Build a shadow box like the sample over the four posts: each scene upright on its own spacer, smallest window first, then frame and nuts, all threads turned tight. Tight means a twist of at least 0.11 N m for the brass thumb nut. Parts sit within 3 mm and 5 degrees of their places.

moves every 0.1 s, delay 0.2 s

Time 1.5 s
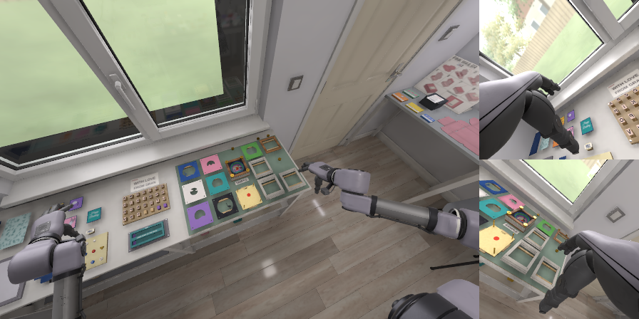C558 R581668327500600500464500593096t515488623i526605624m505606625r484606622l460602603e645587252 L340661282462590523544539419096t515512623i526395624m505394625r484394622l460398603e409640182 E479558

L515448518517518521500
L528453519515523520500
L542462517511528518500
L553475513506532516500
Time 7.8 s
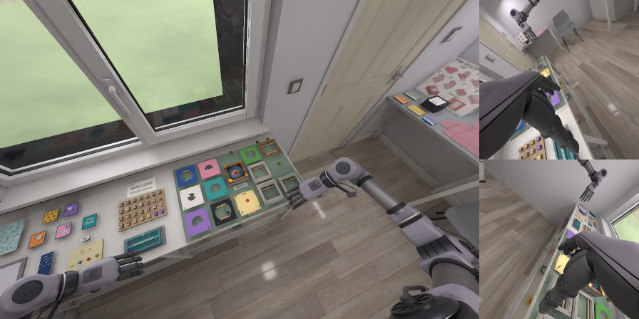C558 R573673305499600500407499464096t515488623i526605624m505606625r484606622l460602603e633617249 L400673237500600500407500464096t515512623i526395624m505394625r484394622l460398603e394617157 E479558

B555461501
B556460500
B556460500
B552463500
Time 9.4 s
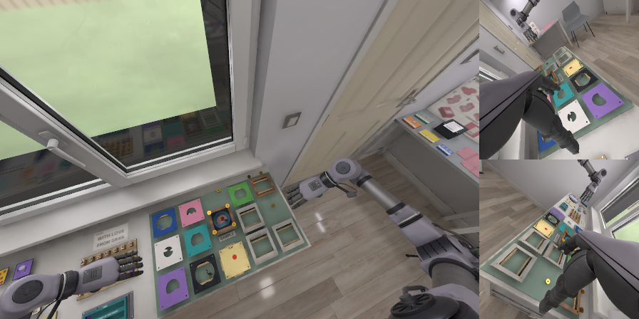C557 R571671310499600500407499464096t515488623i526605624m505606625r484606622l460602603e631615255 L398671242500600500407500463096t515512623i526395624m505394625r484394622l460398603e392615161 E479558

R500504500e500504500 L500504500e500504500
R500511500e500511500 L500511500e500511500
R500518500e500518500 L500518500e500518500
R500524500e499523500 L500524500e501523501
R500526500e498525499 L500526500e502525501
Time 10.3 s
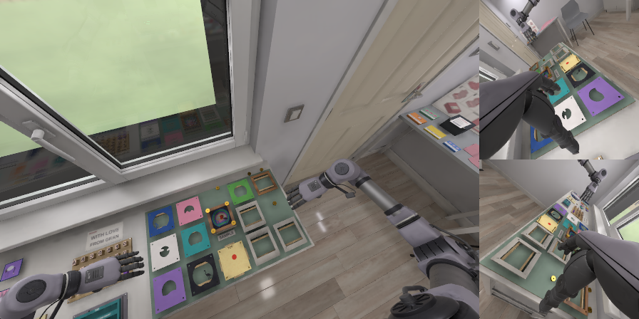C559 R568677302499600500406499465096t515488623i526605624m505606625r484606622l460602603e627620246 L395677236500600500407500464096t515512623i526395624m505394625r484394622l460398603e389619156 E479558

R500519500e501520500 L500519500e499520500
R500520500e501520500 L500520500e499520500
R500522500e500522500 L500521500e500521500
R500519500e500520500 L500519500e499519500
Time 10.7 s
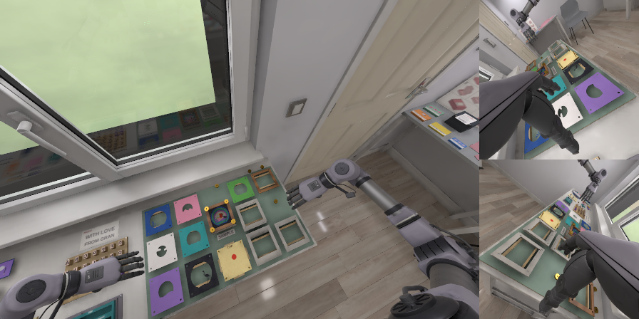C557 R569675306499600500406500465096t515488623i526605624m505606625r484606622l460602603e628618250 L396676240500600500407500464096t515512623i526395624m505394625r484394622l460398603e390618159 E479558

R499514500e503516501 L500515500e497516499
R500507500e503508502 L500507500e497508499
R500502500
hold
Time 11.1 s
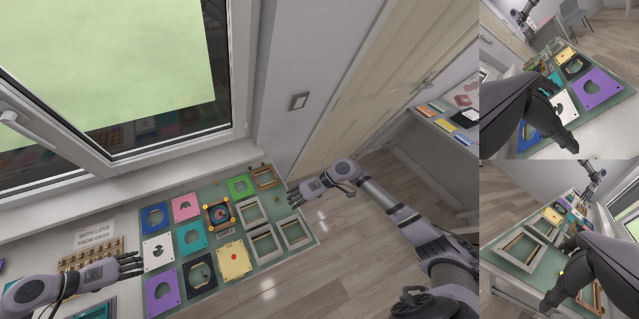C557 R570671306499600500407499464096t515488623i526605624m505606625r484606622l460602603e630615251 L397672239500600500407500464096t515512623i526395624m505394625r484394622l460398603e392615158 E479558

hold
hold
E501500
E514507
E540520
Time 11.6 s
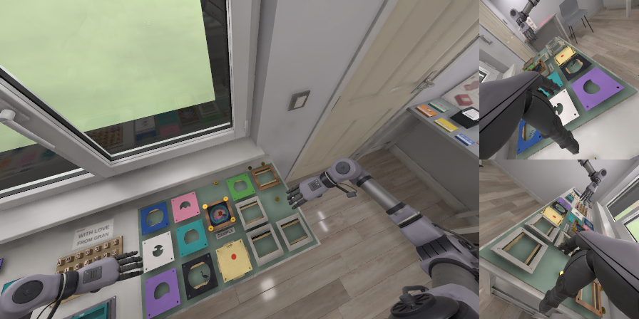C557 R570670306499600500407499464096t515488623i526605624m505606625r484606622l460602603e630615251 L397670239500600500407500464096t515512623i526395624m505394625r484394622l460398603e391614158 E479558

E567535
E579541
E569536
E544522
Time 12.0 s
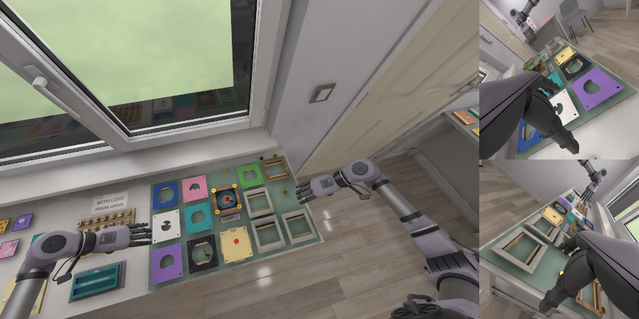C562 R580670295499600500403499477096t515488623i526605624m505606625r484606622l460602603e632615233 L399670251500600500403500476096t515512623i526395624m505394625r484394622l460398603e383614172 E489563

hold
hold
hold
hold
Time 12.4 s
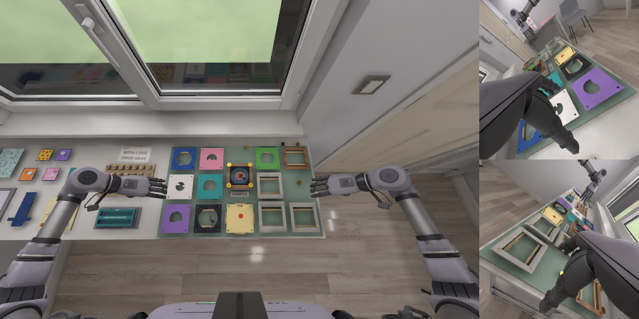C568 R593669280499600500400499501096t515488623i526605624m505606625r484606622l460602603e628614207 L407669280500600500400500500096t515512623i526395624m505394625r484394622l460398603e372613207 E500569

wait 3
Lm500513500r500505501
Lm500539491r502528499l503515506
Li500501500m500556468r505559477l510546501
Lm500545454r504558451l513562476
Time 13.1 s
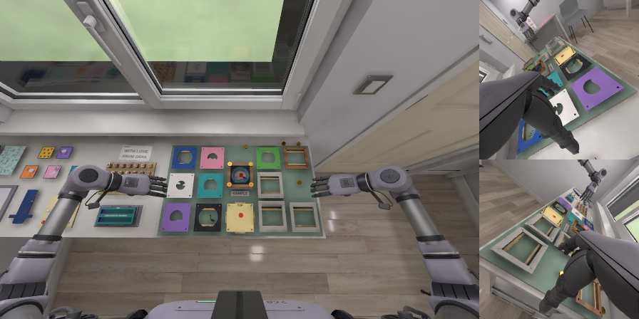C568 R593669279499600500400499501096t515488623i526605624m505606625r484606622l460602603e628614206 L407669281500600500400500501096t515512623i526395624m505402625r484397622l460398603e372613208 E500569

Lm500522461r502533448l508545453
Lr500507468
Lr500501492
Lm500500498r500500497l500500495
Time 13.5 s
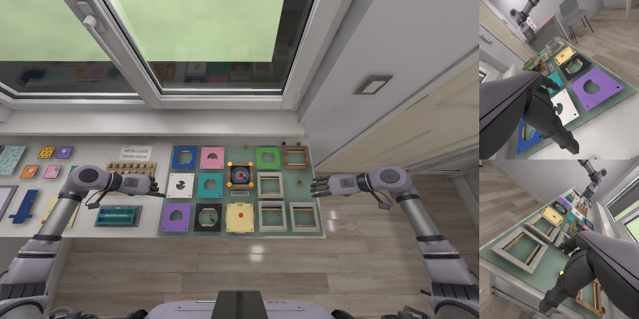C568 R593669279499600500400499501096t515488623i526605624m505606625r484606622l460602603e628614206 L407669281500600500400500501071t515512623i526396624m505456578r489461572l474464572e372613208 E500569

Ll500499496
Rr500495501 Lr500499498
Rr502472499l503485506
Rr505441477l510454501
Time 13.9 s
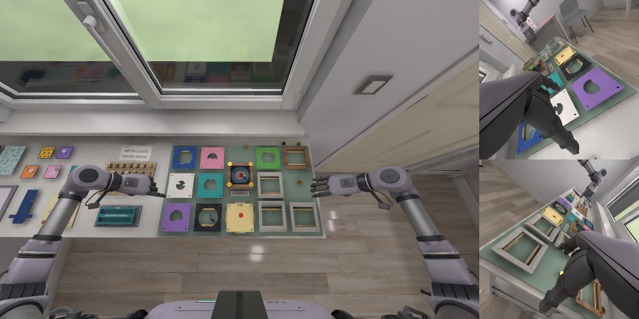C568 R593669279499600500400499501096t515488623i526605624m505606625r484606622l460602603e628614206 L407669281500600500400500501071t515512623i526396624m505456575r489460566l473463560e372613208 E500569

Rr504443451l513438476
Rr502468452l508455453
Rr500493469
Rr500499489
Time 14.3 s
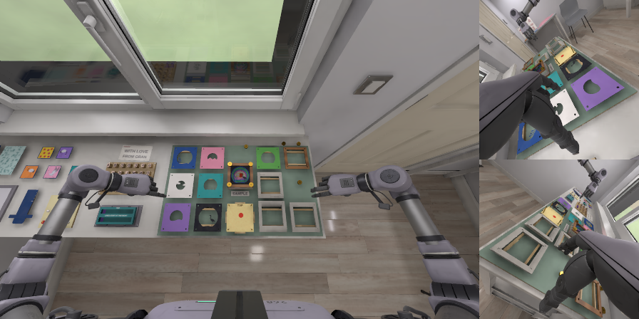C568 R593669279499600500400499501096t515488623i526605624m505606625r489542586l472543593e628614206 L407669281500600500400500501071t515512623i526396624m505456575r489460566l473462560e372613208 E500569

Rr500500495l500500495
R500501498t500503501i500498501m500497500l500501496 L501501502t500497501i499507501
R499503492t500506501i499494501m500494500 L504504506500498500500t500494501i499510501
R497506484t500509501i499491501m500491500 L508510513500496500500t500491501i499512501
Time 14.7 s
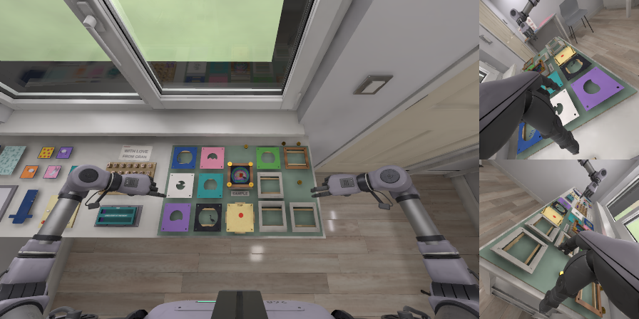C568 R593669279499600500400499501096t515488623i526605624m505606625r489540567l473537562e628614206 L407669281500600500400500501071t515512623i526396625m505456575r489460566l473462559e372613208 E500569

R495511472t500510500i499490500m500490500 L513518521500494500500t500490500i499511497
R494518465t500510500i499490500m500489500 L517526526500493500500t500490499i499511492
R494526464t500510500i499490500m500489500 L516534524500492500500t500490495i499510488
R494531470500500500500t500511500i499490500m500489500 L512538518500492500500t500490490
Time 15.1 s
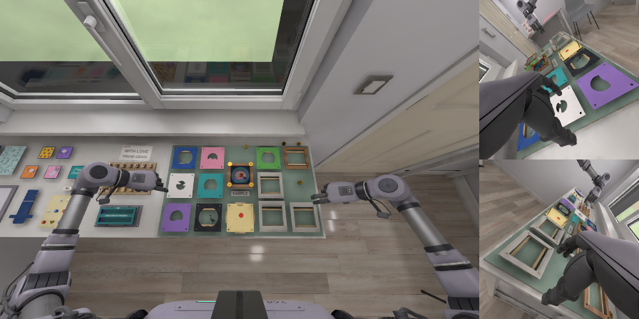C568 R591673271500600500400500501080t515499624i525594626m505595625r489540566l473538560e631609201 L411675288500600500400500495052t515501624i524412624m505456575r489460566l473462559e378621212 E500569

R495531478t500511500i499490500m500489500 L507535512500493501500t500490486i500503493
R497526486t500511500i499490500m500489500 L505528508501494501500t500492494i500502499
R498518492t500511500i499489500m500489500 L503518505501496500500t500489501i499511495m500500498r500500498l500500498
R499510495t500510500i499489500m500489500 L501511503t500499498i500502498m500500499r500500501l500501500
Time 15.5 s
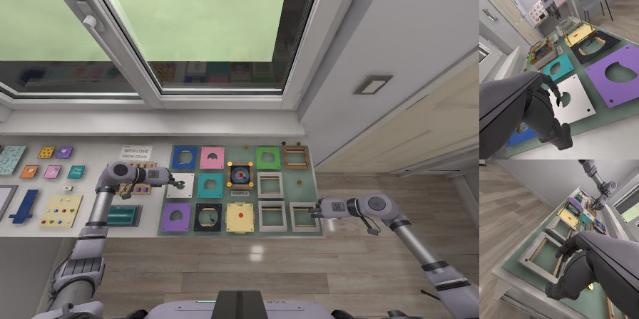C568 R589686259500600500400500502054t515512624i524581626m505581625r489540566l473538559e630608192 L416690295500600499401500484034t515487612i524421612m505456575r489460566l473462559e390633217 E500569

R500504498t500509500i499494500m500495500 L500504502500499500500t500497498i500502500r500499500l500501500
Rt500502500i500495500m500495500 Lt500503495i500495500m500500501r500500501l500500501
Rt500503500m500497500
Ri500497499m500498499 L500500499
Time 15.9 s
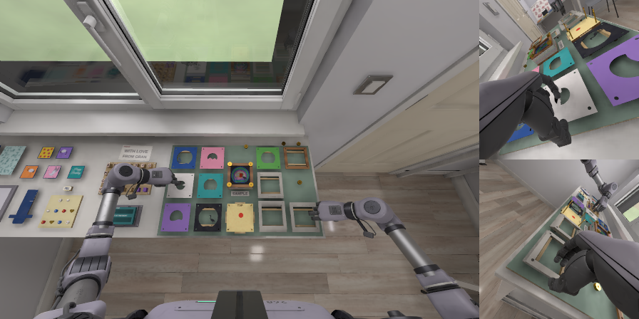C568 R589689257500600500400500501031t515524624i522570626m505570625r489540566l473538559e627612190 L417694296500600500402500481026t515482611i523425611m505456573r489460566l473463559e393635218 E500569

R500502500t499500500i500499500m500499500
R500508500t500502500
R500513500t501510498i500495499m500496499r500500498l500500499
R500514500t500502500i500500499m500499500r500499500l500499500
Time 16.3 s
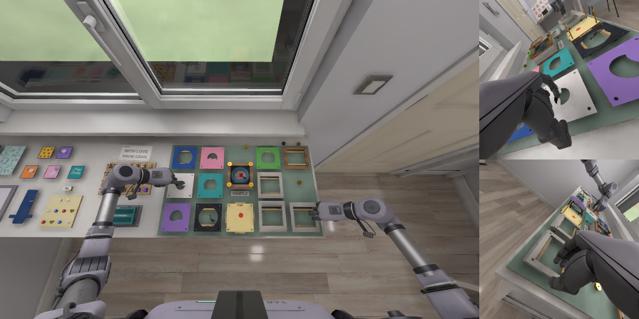C568 R589690257500600500400500501027t515525624i522567625m505567625r489540566l473538559e627612190 L417694296500600500402500481030t515484609i524423609m505456574r489460566l473463559e393635218 E500569

R500511500i500501500
Rm500502501r500500501l500500501
hold
hold
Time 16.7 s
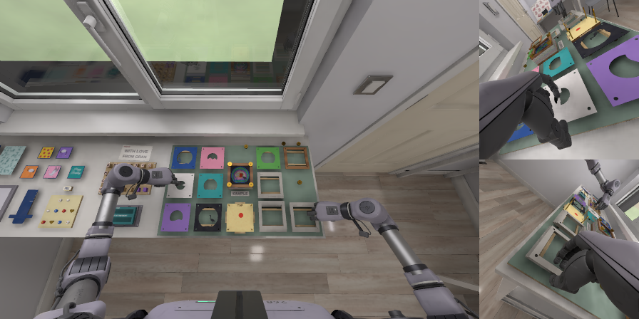C568 R589695257500600500400500501023t515528624i522566625m505566625r489539566l473537559e623617189 L417694296500600500402500481030t515484609i524423609m505456574r489460566l473463559e393635218 E500569

R500500500
Rt500504500i500497500m500497500
Rt500506500i500495500m500495500
Ri500495500m500494500
Rt500505500i500495500m500494500
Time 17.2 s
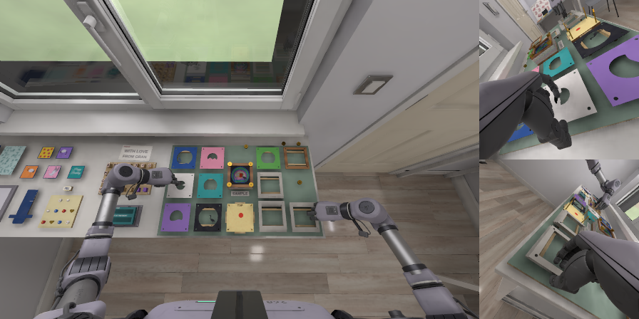C568 R589695257500600500400500501021t515529624i522565625m505565626r489540566l473537560e623618189 L417694296500600500402500481030t515484609i524423609m505456574r489460566l473463559e393635218 E500569

Rt500505500i500495500m500494500
Rt500502500i500495500m500494500
Ri500499499m500498499
Rt501508498i500497499m500497498r500500499l500500499
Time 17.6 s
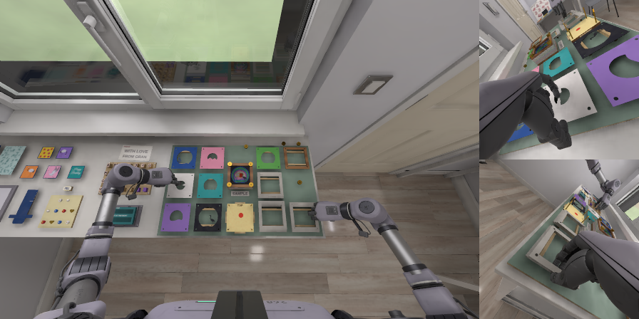C568 R589695258500600500400500501011t515533625i522560626m505559626r489540566l473537560e623618189 L417694296500600500402500481030t515484609i524423609m505456574r489460566l473463559e393635218 E500569

Rt501515495i500495498m500495497r500500497l500500497
Rt502517495i499493498m500493497
Rt501515495r500500497l500500497
Ri499492497m500492496r500500497l500500498
